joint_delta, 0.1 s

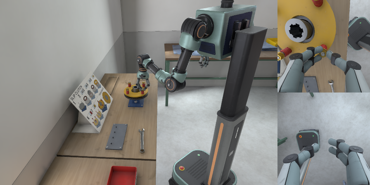R joints -8 28 121 29 -109 104, 362 -322 1040, 0 0 -100, 0 -100 0, 22, tips 0 -20 145, 12 19 146, -12 19 147. L joints 5 9 103 7 -105 40, 447 290 1000, 4 4 -100, -78 -62 -5, 8, tips 0 14 145, 12 -10 146, -12 -12 147. Torso joints 931. Base. Camera -561 1053 1699, 70 -51 -50, -60 -80 -4

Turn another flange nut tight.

R500500500500500500499t500500500i500499499m500500500 L491517507532511204492t500492497i500506498m500507497 B500500500
